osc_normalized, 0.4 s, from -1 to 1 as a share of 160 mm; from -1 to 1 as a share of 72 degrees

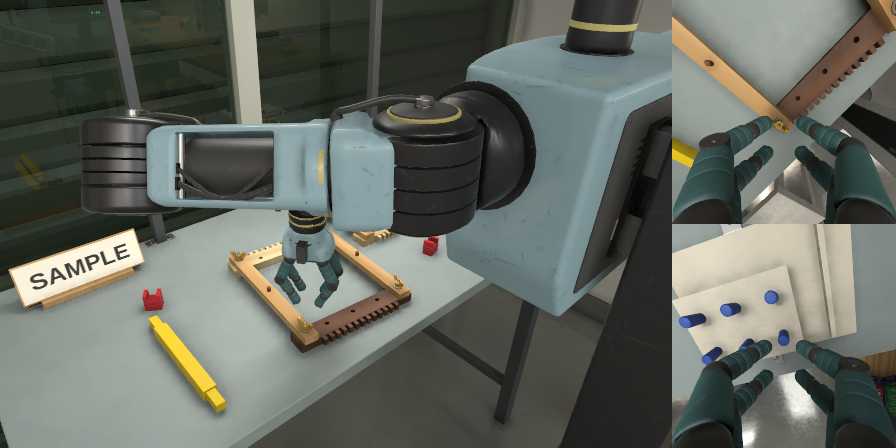R 333 -510 65, 0 0 -100, -26 -97 0, 24, tips 19 -20 131, 19 20 131, -19 20 132, -19 -20 131. L 370 130 108, 0 -1 -100, -79 -61 1, 24, tips 19 20 131, 19 -20 131, -19 -20 131, -19 20 131. Base. Camera -173 542 641, 65 -57 -50, -65 -76 1

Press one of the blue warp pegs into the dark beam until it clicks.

[0.001, -0.001, -0.134, 0.000, 0.000, 0.000, 0.57, 0.000, 0.000, 0.000, 0.000, 0.000, 0.000, 0.000, 0.000, 0.000, 0.000, 0.000, 0.000, 0.000, 0.000, 0.000, 0.000, 0.000, 0.000, 0.56, 0.000, 0.000, 0.000, 0.000, 0.000, 0.000, 0.000, 0.000, 0.000, 0.000, 0.000, 0.000, 0.000, 0.000, 0.000]
